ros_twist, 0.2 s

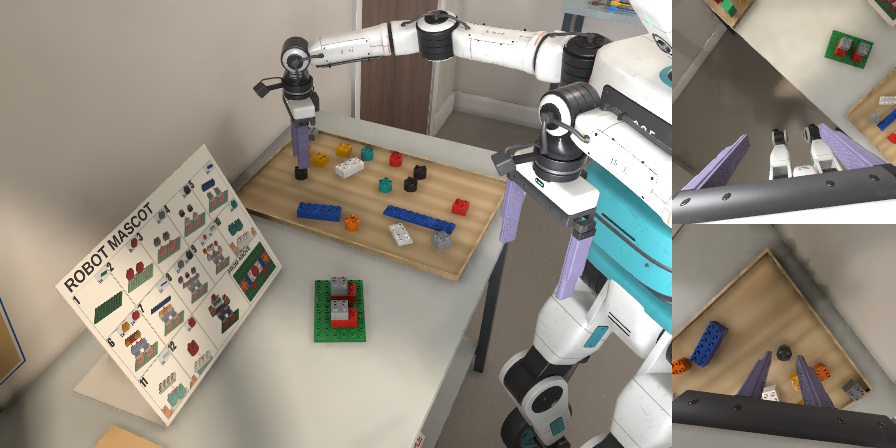R 460 -653 61, 0 1 -100, -16 -99 -1, 44. L 368 60 277, 0 0 -100, 0 -100 0, 128. Base. Camera 977 673 1001, -32 -71 -63, -91 42 0

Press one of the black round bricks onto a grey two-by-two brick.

right_twist: {linear: {x: -0.001, y: -0.003, z: -0.029}, angular: {x: 0.00, y: 0.00, z: 0.00}}
right_gripper: {position: 0.044}
left_twist: {linear: {x: 0.000, y: 0.000, z: 0.000}, angular: {x: 0.00, y: 0.00, z: 0.00}}
left_gripper: {position: 0.128}
cmd_vel: {linear: {x: 0.000, y: 0.000}, angular: {z: 0.00}}
